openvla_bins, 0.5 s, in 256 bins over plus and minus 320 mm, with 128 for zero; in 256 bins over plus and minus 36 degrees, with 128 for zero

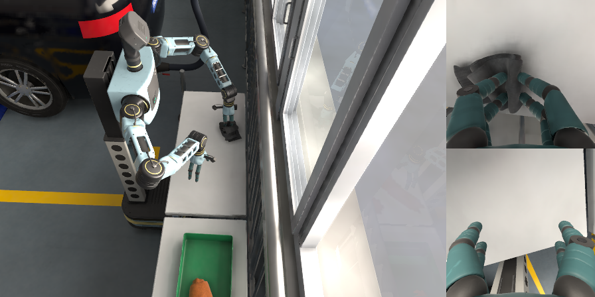R -119 96 1622, -2 61 79, -38 73 -58, 112, tips 18 -66 131, 19 66 131, -19 66 131, -19 -66 131. L 27 -163 1933, -2 63 77, -9 -77 63, 14, tips 19 3 132, 19 -28 131, -19 -28 131, -19 5 132. Base. Camera 1462, 2 -62 -79

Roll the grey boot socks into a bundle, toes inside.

128 128 128 128 128 128 255 128 128 128 128 128 128 128 128 128 128 128 128 133 140 104 189 100 111 0 128 122 124 128 139 124 128 139 124 128 119 122 128 128 128
